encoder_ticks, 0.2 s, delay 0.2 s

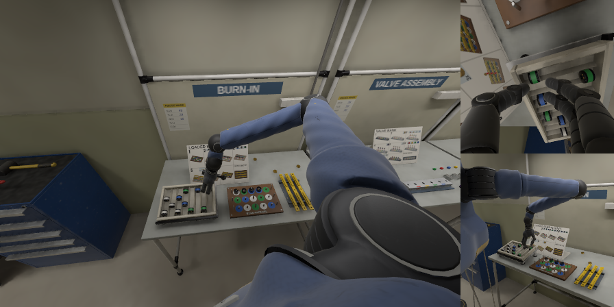R joints 85 57 -109 117 -57 -24 12, 687 -298 130, 28 8 -96, -65 75 -12, 28, tips 0 -26 176, 15 25 178, -15 24 178. Torso joints 924. Base. Camera 125 -59 890, 62 -45 -64, -59 -81 0
3011,2692,806,3382,1405,1771,2190,28,0,-26,176,15,25,178,-15,24,178,924,0,0,2048

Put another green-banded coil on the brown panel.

2995,2690,805,3374,1421,1760,2178,28,0,-26,176,15,24,178,-15,25,178,924,0,0,2048
